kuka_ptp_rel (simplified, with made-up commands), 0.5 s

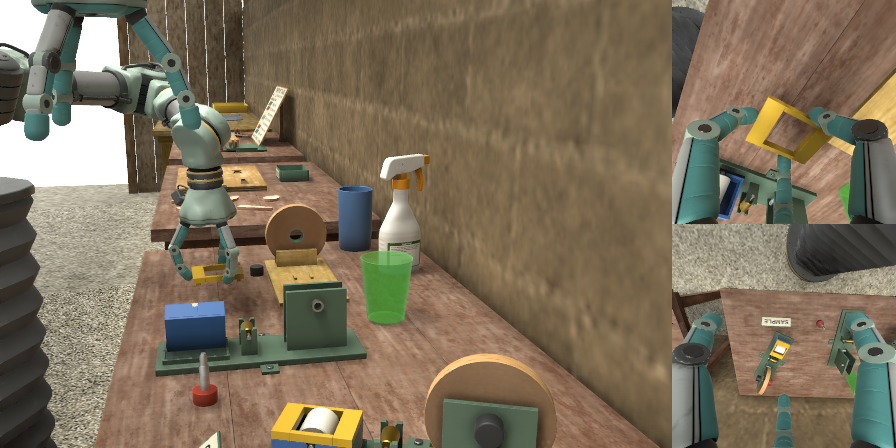R joints 116 24 -86 96 -109 127 122, 445 -78 373, 0 0 -100, 0 100 0, 142, tips 0 -82 147, 71 41 147, -71 41 147. L joints 67 86 -84 132 -135 97 109, 305 415 73, 1 6 -100, -1 100 6, 67, tips 0 41 146, 35 -20 146, -37 -21 146. Torso joints 429. Base. Camera 826 -623 420, -27 94 -23, 96 28 0

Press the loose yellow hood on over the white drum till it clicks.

R: PTP_REL {A1 0.04, A2 -0.03, A3 0.08, A4 0.14, A5 0.02, A6 0.03, A7 0.18}
L: PTP_REL {A1 3.47, A2 -23.02, A3 1.00, A4 1.49, A5 -7.00, A6 16.03, A7 12.52}
L: GRIP(51.5)
